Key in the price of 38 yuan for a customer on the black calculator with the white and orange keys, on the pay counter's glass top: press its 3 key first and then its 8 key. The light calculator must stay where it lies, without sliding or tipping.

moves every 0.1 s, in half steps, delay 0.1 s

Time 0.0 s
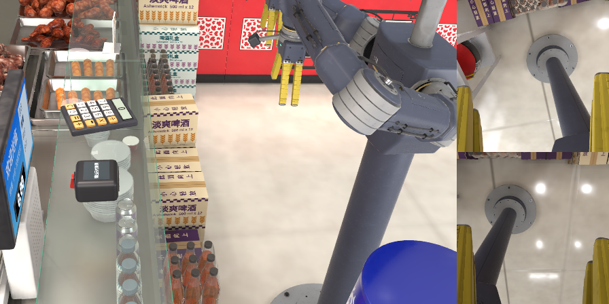C535 R546661642500600500493500600110e545633723 L549660554500600500493500600110e574617473

hold
R483500490497502503500
R457502475493506506500
R430504458488508508500
R410506447484510511500
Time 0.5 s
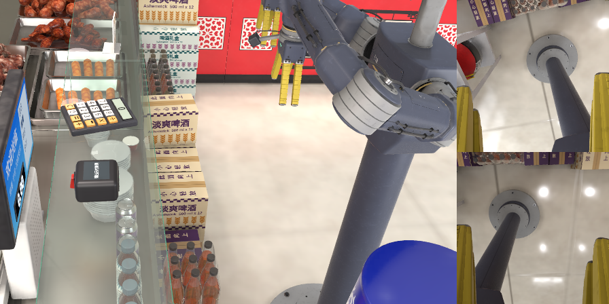C535 R539662637497600496497504600110e543634720 L549660554500600500493500600110e574617473

R398508442483512513500
R396508441484514515500
R397508440482514516500e469532463
R396508441482514516500
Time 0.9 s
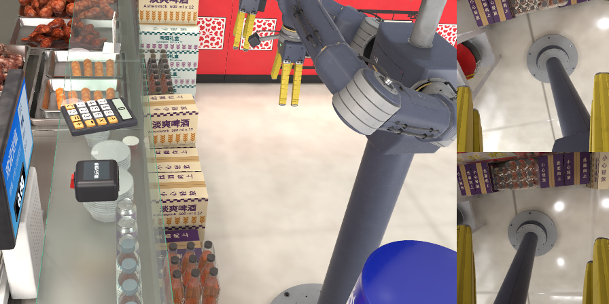C535 R515663624486598484506517598110e537638713 L549660554500600500493500600110e574617473

R396512441482512516500
R396512441480514516500
R396512441480514516500
R394514443480514516500e473544458
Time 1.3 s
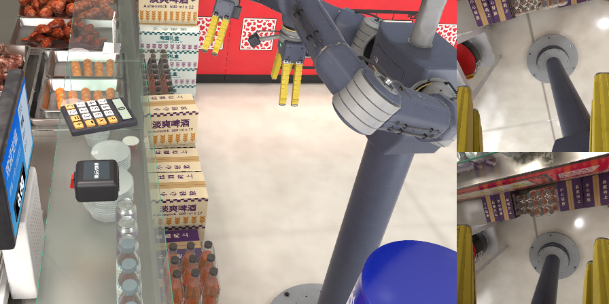C535 R494666612475593473513530594110e531644705 L549660554500600500493500600110e574617473

R394514441480514516500e474548453
R394516443480514516500e476548453
R396518442480514518500e477546450
R396518442480514518500e479548450
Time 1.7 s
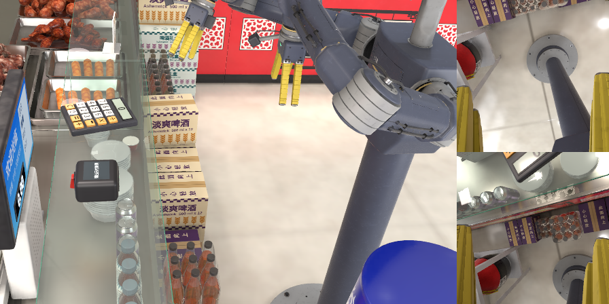C535 R475669602465587465517542589110e526653695 L549660554500600500493500600110e574617473

R396520442480514516500e480548445
R394522443480516516500e481550443
R397526444480516518500e485552440
R397528444478516519500e488554437
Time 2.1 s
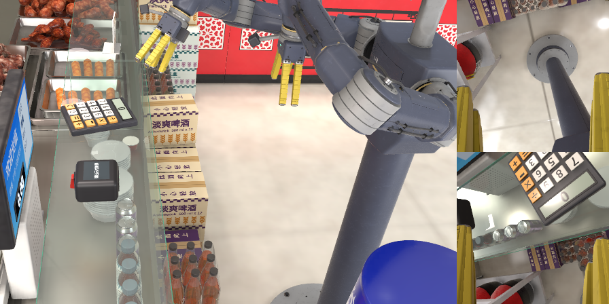C535 R451674590451577458521557580110e522662683 L549660554500600500493500600110e574617473

R397530444478514519500e489556434
R397534446478514519500e492556429
R407534450482514516500e497552430
R419532457484514515500
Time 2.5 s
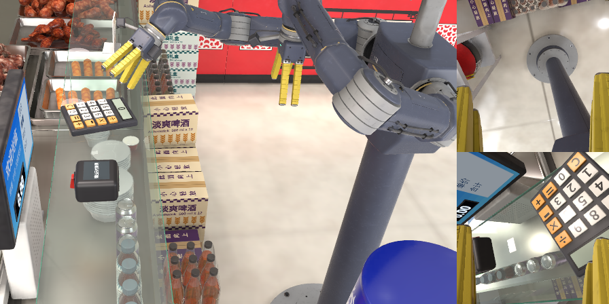C535 R431681579440566454522569569110e520672668 L549660554500600500493500600110e574617473

R438528466485512513500
R454524476488508510500
R471514485492506509500e501510481
hold
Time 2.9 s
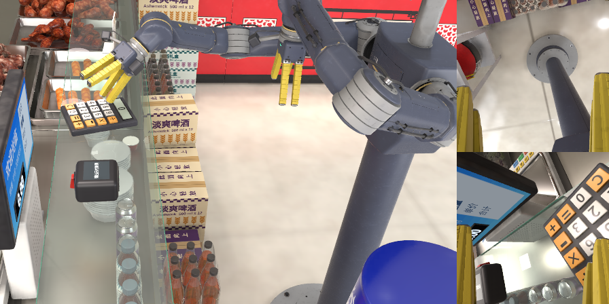C535 R423685575435559453521574564110e520677660 L549660554500600500493500600110e574617473

R498500499
hold
R500500500500500500500
R486500494
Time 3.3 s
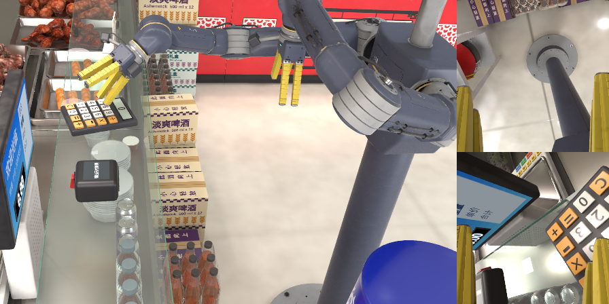C535 R423685575434558453521575563110e520677660 L549660554500600500493500600110e574617473

R465502485
R448508478
R441512475
R451516481
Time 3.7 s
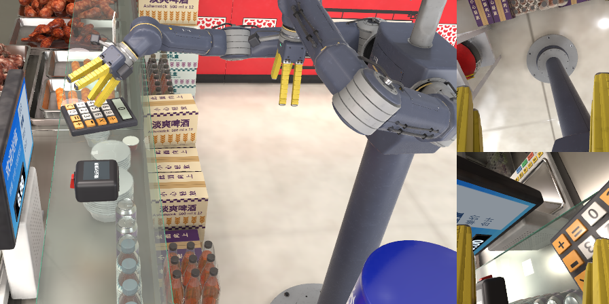C535 R413687571434559453521575563110e520673648 L549660554500600500493500600110e574617473

R466520485
R482520495
R493520498
R498520501
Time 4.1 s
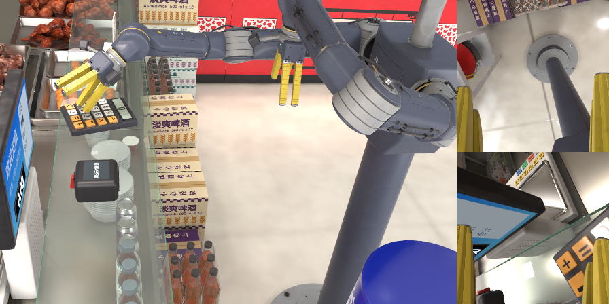C535 R409691569434558453521575563110e521671641 L549660554500600500493500600110e574617473

R500520500
R500514500
hold
hold
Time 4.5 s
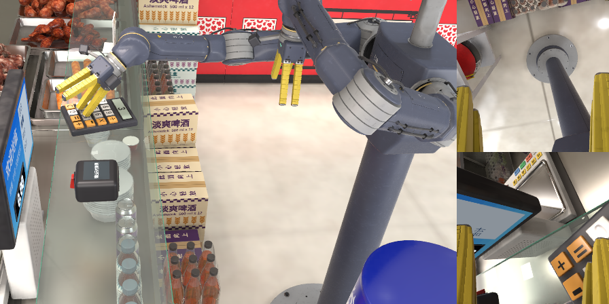C535 R409693569434558453521575563109e521672641 L549660554500600500493500600110e574617473

hold
R498488501
R501474502
R507468510
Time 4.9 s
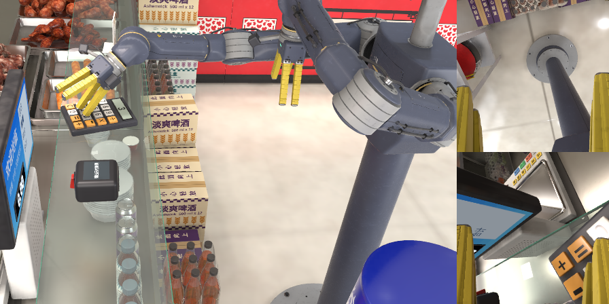C535 R409691569434558453521575563110e521671641 L549660554500600500493500600110e574617473

R517474524
R526484538
R532492547e498532580
R535500550
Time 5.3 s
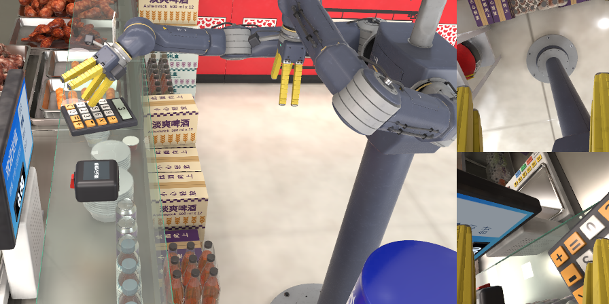C535 R414687576433558453521575563110e520674654 L549660554500600500493500600110e574617473

R534508546
R525514535
R516518520
R507518509
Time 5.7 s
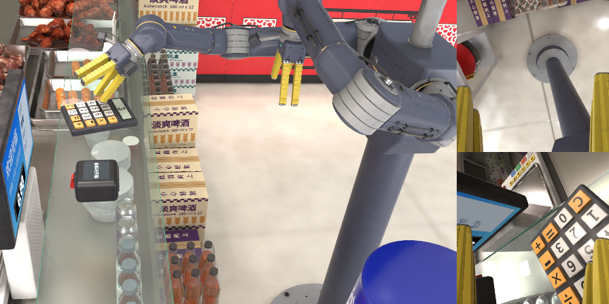C535 R419689583433558453521575563110e521679665 L549660554500600500493500600110e574617473

R501520504
R501522502
R500520500
hold
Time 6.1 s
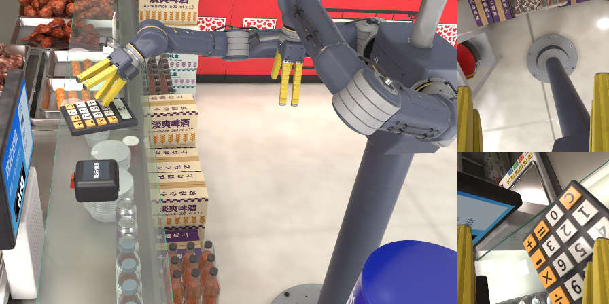C535 R419693584434558453521575563110e521682666 L549660554500600500493500600110e574617473

hold
hold
R500488500
R502468499
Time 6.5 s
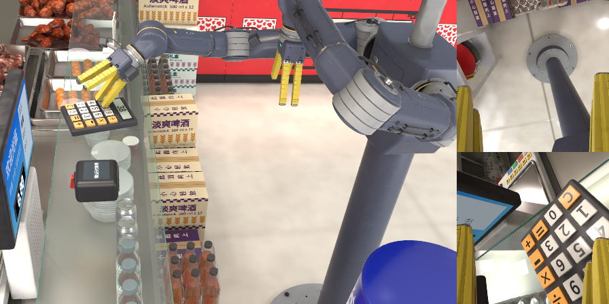C535 R419691584434559453521575563110e521681666 L549660554500600500493500600110e574617473

R507444502
R516428506
R533414513e498460528
R551412519e500462542
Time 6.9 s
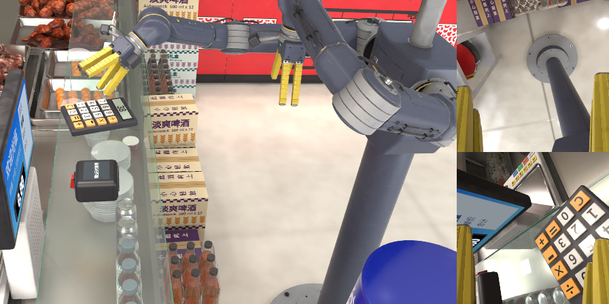C535 R423679585434558453521575563110e521674669 L549660554500600500493500600110e574617473

R565418525e503466555
R570432528e506470559
R565448525e507478552
R554464520
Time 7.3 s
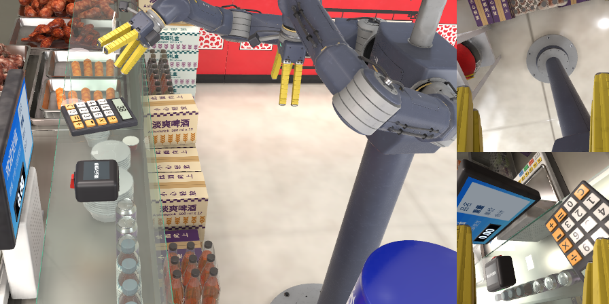C535 R436664590433558453521575563110e522668680 L549660554500600500493500600110e574617473

R532480511
hold
hold
hold
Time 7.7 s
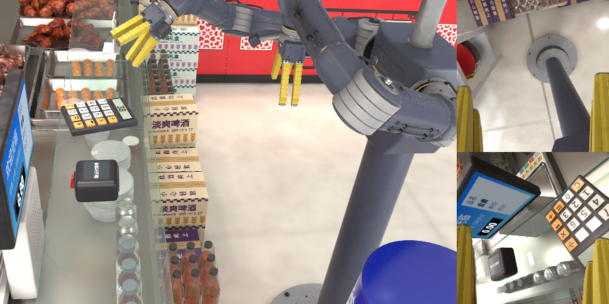C535 R441662592434558453521575563110e522667683 L549660554500600500493500600110e574617473

R500500500
hold
hold
hold
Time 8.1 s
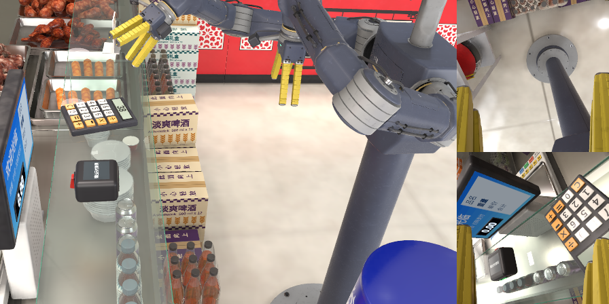C535 R441662592434558453521575563110e522667683 L549660554500600500493500600110e574617473

hold
hold
hold
hold
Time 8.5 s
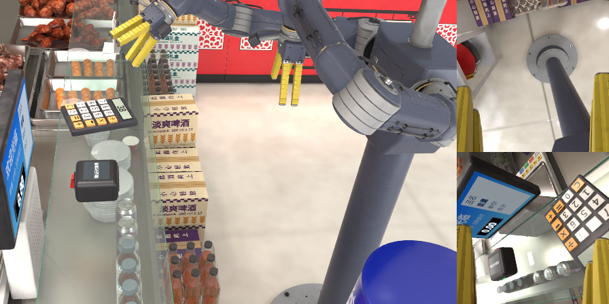C535 R441662592434558453521575563110e522667683 L549660554500600500493500600110e574617473

done
